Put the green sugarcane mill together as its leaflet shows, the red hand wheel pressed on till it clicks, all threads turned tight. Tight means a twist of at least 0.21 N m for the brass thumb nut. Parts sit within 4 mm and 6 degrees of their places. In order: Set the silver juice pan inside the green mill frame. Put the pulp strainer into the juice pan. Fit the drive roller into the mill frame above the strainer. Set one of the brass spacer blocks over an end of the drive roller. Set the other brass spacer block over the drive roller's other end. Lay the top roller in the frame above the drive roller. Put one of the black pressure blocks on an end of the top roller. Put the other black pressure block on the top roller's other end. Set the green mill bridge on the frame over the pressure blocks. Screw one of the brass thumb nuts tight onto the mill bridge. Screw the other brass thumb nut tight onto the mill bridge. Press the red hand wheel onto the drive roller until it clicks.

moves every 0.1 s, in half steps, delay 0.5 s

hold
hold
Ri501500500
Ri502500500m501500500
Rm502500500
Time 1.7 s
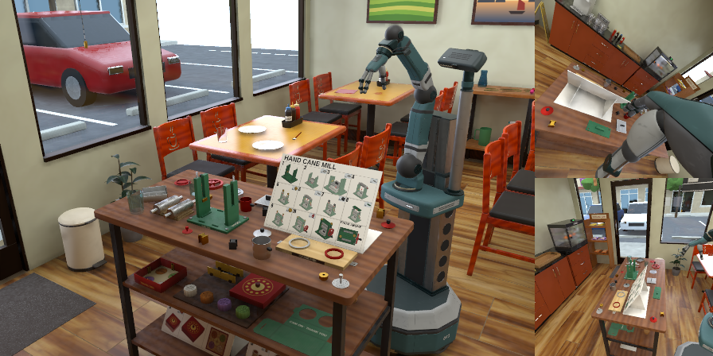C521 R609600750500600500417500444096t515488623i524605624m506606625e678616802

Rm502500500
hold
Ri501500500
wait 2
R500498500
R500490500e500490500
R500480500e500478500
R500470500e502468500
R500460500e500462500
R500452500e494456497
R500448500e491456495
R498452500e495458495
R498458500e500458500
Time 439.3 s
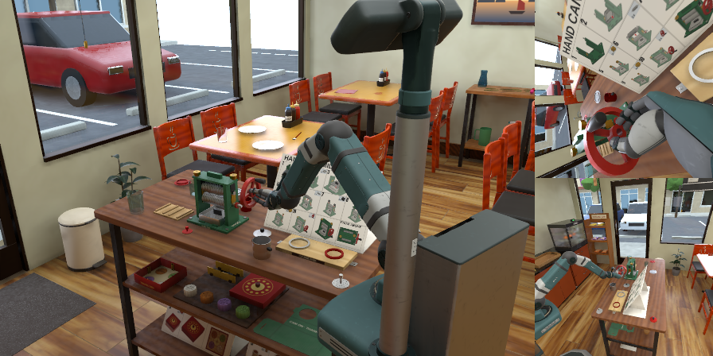C521 R488674655421494561534578552021t515529624i524565625m507565624e546593552

R513580524501502496500
R513574522501502496500
R510556515
R507536509
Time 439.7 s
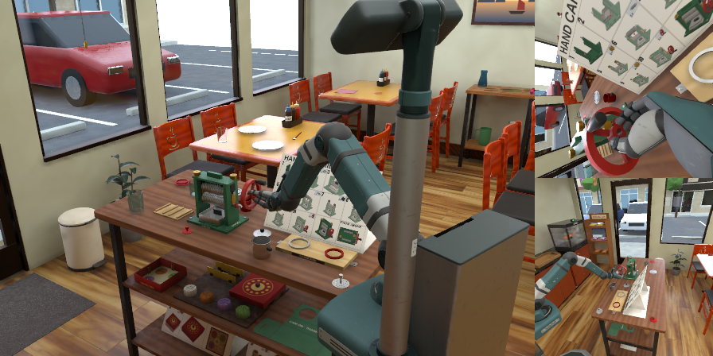C521 R489679656421495561535578552021t515529624i524565625m507565624e545597555

R505520505500500498500
R504510503
hold
hold
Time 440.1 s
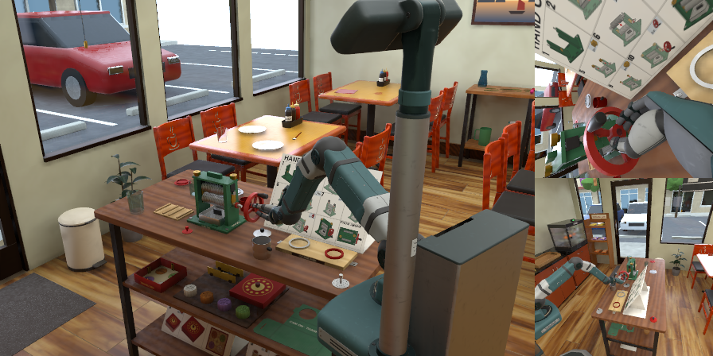C521 R491695661422497562538577552021t515529624i524565625m507565624e544610561

Rt503522493i497484495m500492498
hold
R500498500
R500494500
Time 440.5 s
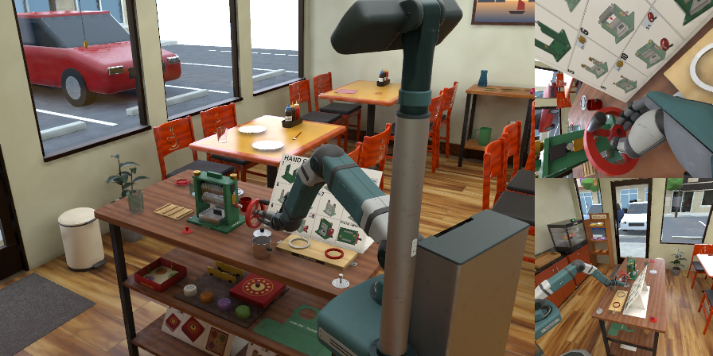C521 R492699662422498562539576552021t515529624i524565625m507565624e544612562

R500488500
R496472503
R487460508
R472470516500498500500
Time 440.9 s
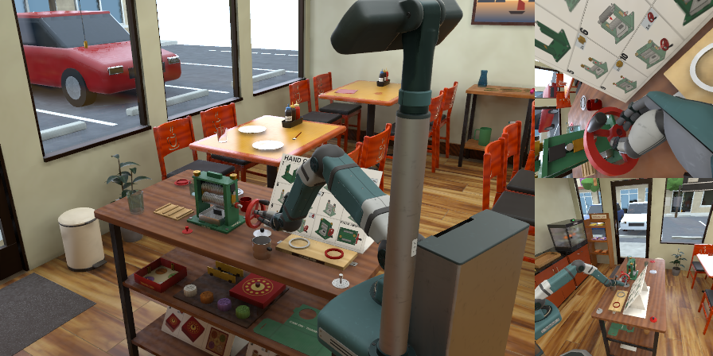C521 R492699662422498562539576552021t515529624i523565625m507565625e544612562

R456490526500496500500
R445514535500496500500
R443528537500496500500
R449528532500496500500
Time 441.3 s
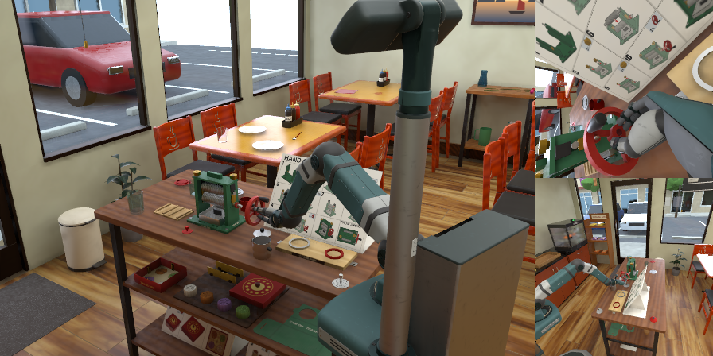C521 R490694663422498562538576552021t515529624i523565625m507565625e544609561

R458522525500496500500
R474514515
R489508507
hold
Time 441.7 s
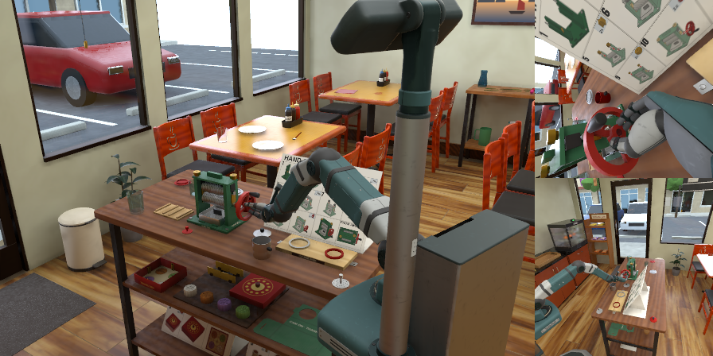C521 R480695669420498559537577553021t515529624i523565625m507565625e540618562

hold
hold
R511498495
R521498491500502500500
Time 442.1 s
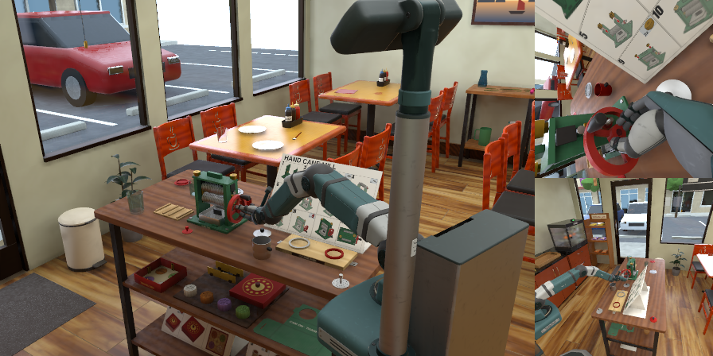C521 R473699673418498558536577553021t515529624i523565625m507565625e538627563

R529498496
R529500508500504498500
R523500521502504498500
R519500527
R509500521
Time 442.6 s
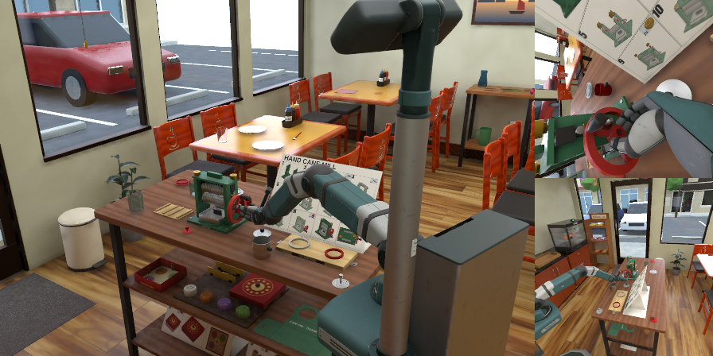C521 R475699672419498558536577553021t515529624i523565625m507565625e539625563

R500500514
hold
hold
hold
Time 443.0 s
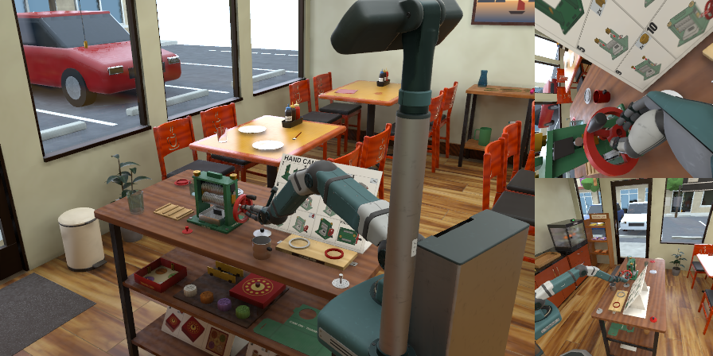C521 R480699675420498560538576553021t515529624i523565625m507565625e541626565

hold
hold
R498500502
R496498501504500501500
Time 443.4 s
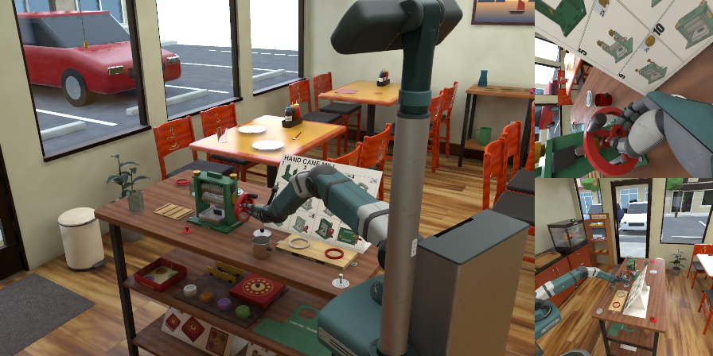C521 R480699677420498561538576553021t515529624i523565625m507565625e541628565

R492500503
R491500505
R491500505500500502500
R494498503
R494498503498500500500
R493498505498500500500
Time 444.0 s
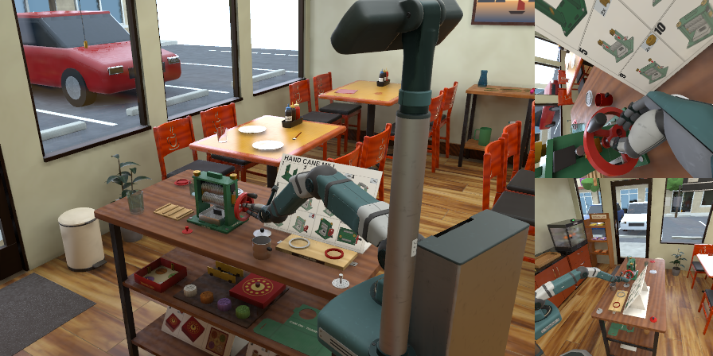C521 R480699678420497560538575554021t515529624i523565625m507565625e541629565

R493498505
R498500502
hold
hold
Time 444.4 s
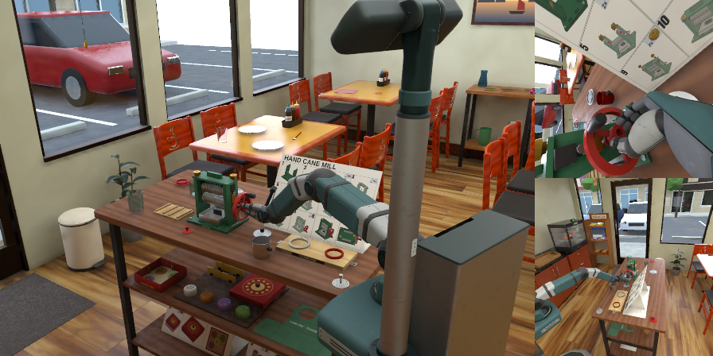C521 R478699679420496560537575554021t515529624i523565625m507565625e540631565

R500498500
R498498502
R494498503498500502500
R491498505
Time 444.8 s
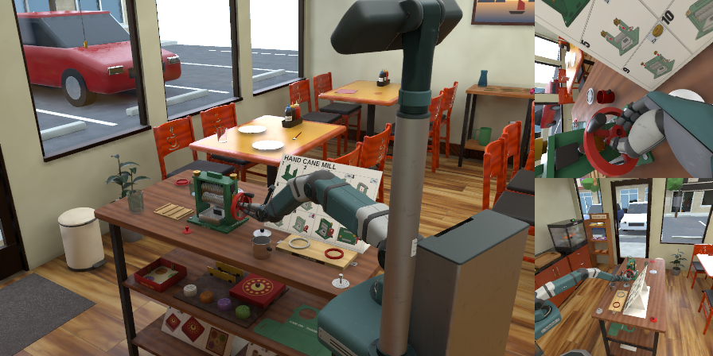C521 R477699679420497560537576553021t515529624i523565625m507565625e540632565

R489498507497502504500
R491498507497502504500
R489498507498500502500
R485498508498500502500
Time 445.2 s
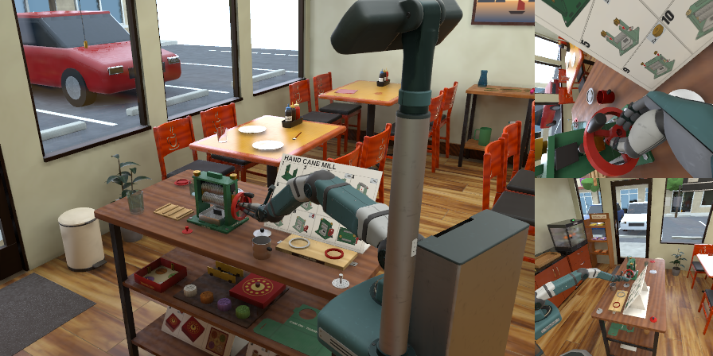C521 R476699680420497560537576553021t515529624i523565625m507565625e540632565

R500500500500500500500
hold
hold
hold
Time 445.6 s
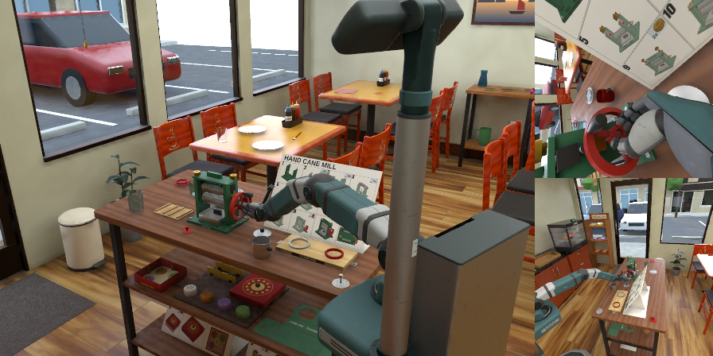C521 R475699681421497561536578551021t514529624i523564625m507564625e539635565

hold
hold
R500498498
R503498496
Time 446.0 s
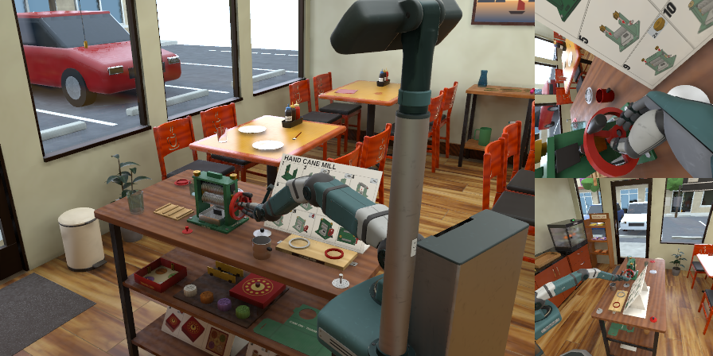C521 R475699681421497561536578551021t514529624i523564625m507565625e539634565

R504498497i499485494m499492496
R505498495
R505498495500502502500
hold
R504498497500500500500
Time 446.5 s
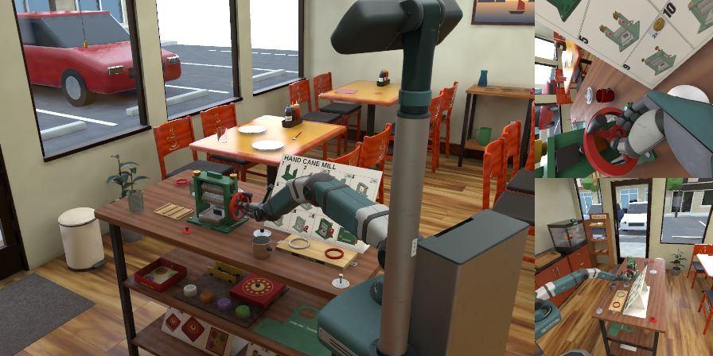C521 R475699680421497561536578551021t514529624i523565625m507565625e539633565

hold
hold
R502498498
hold
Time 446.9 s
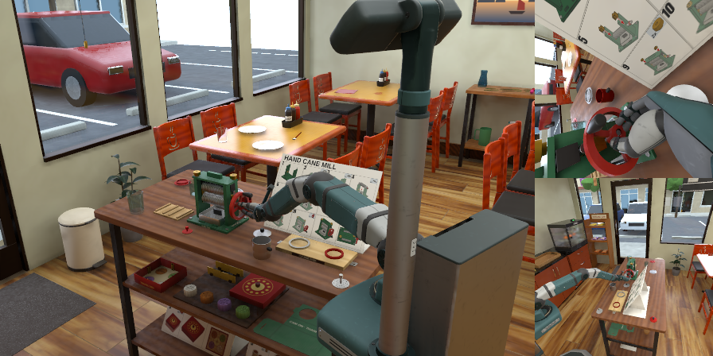C521 R475699680421497561536578551021t515529624i524565625m506565625e539633565

R502498498
hold
R500498498
hold
Rt505522493m500492498
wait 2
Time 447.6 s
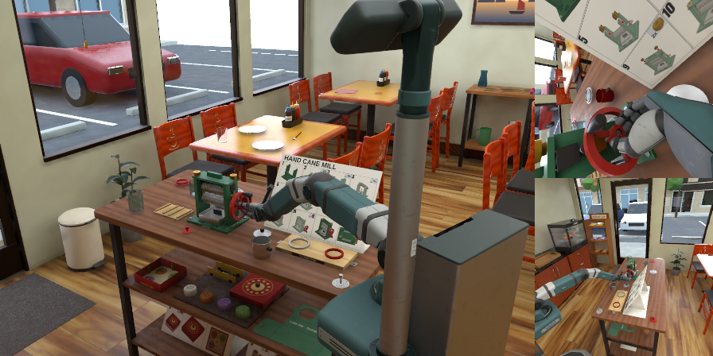C521 R475699680421497561536578551021t515529624i524565625m507564625e539633565

R500498500
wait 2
Rt504518495i498487496m499494498
Rt501507498i499495498m500498499
Rt500499500i500501500m500501500
Rt500497500i500503500m501503500
Rt500495500i500504500m500505500
Rt501487500i500512500m500512500
Rt500489500i499512500m500513500
Rt500493500i499506500m500512500
hold
Rm500499500
hold
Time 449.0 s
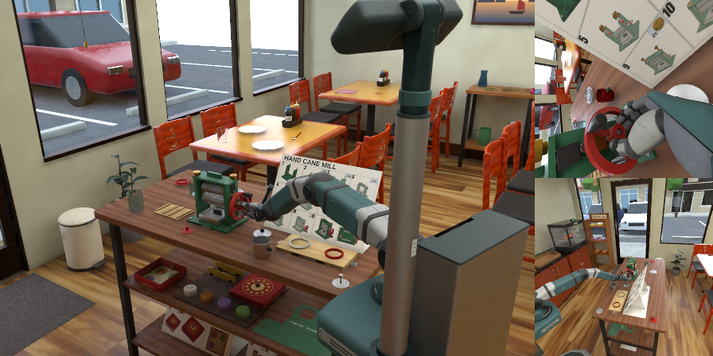C521 R475699680421497561536578551033t515523624i525571625m506570625e539633565

Rm500496500
hold
hold
R517500490500502500500
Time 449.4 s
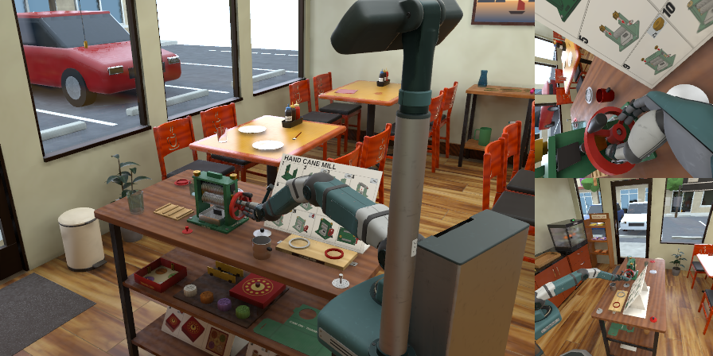C521 R475699680421497561536578551048t515516624i524578625m506581625e539634565

R535500478
R546498472500504500500
R549500468500504500500
R549500468500504500500
R549494468500504500500
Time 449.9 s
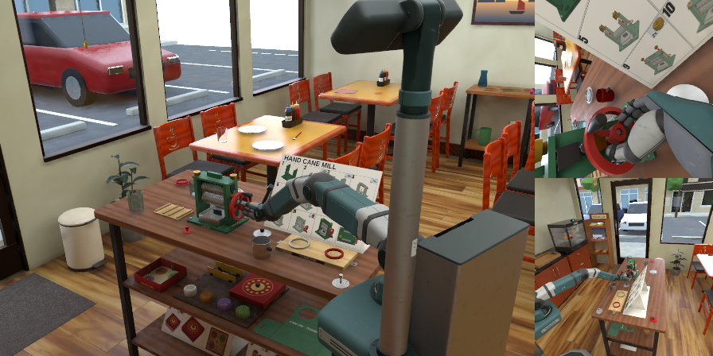C521 R475699680421497561536578551046t515516624i524577625m506578625e540632565

R542478471500504500500
R535462477500504500500
R531452480
R527452481500502500500
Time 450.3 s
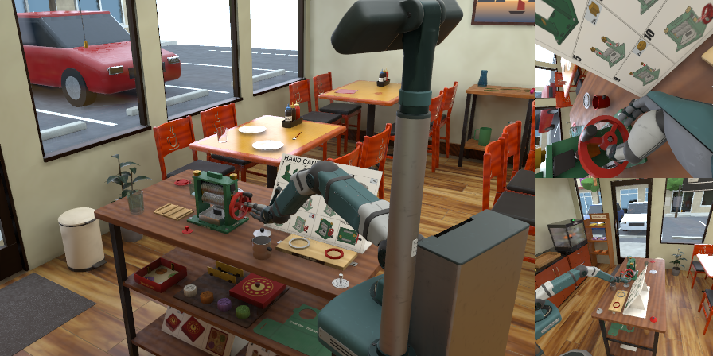C521 R485699674423497563537578550046t515516624i524577625m506578625e543621564

R524456485500502500500
R520464489
R511476491
R504488497
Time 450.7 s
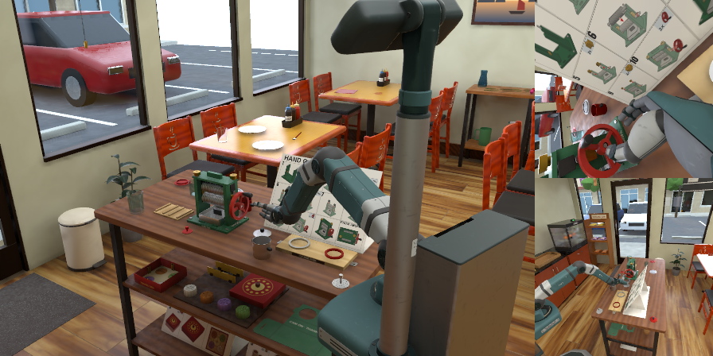C521 R494693668424497565539578549046t515516624i524577625m506578625e546609562

R502496500500500500500
hold
R500500500
hold
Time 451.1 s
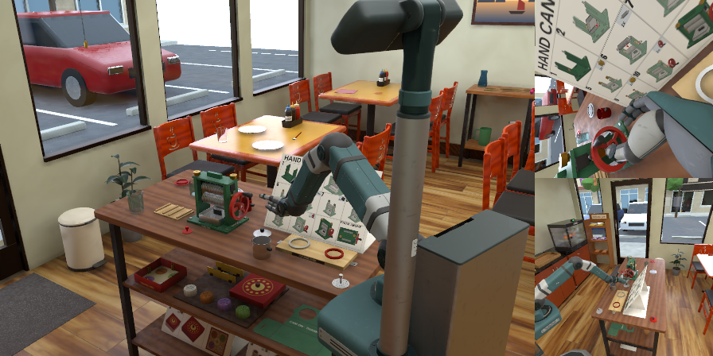C521 R499685665425497566540578548046t515516624i524577625m506578625e549601559

hold
hold
hold
hold
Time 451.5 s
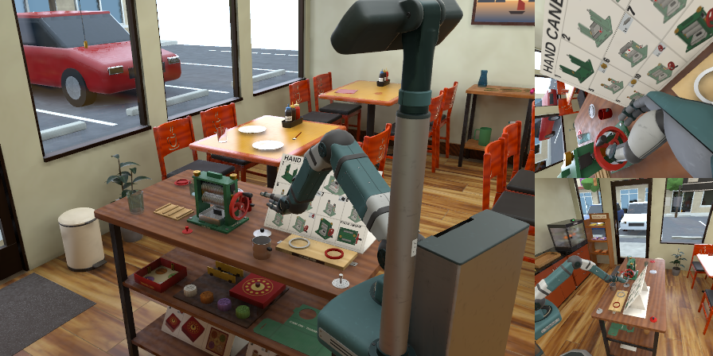C521 R499684665425497566540578548046t515516624i524577625m506578625e549601559

hold
hold
hold
hold
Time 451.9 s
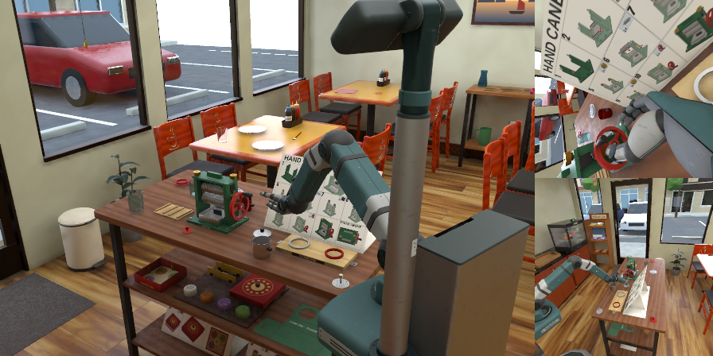C521 R499684665425497566540578548046t515516624i524577625m506578625e549601559

hold
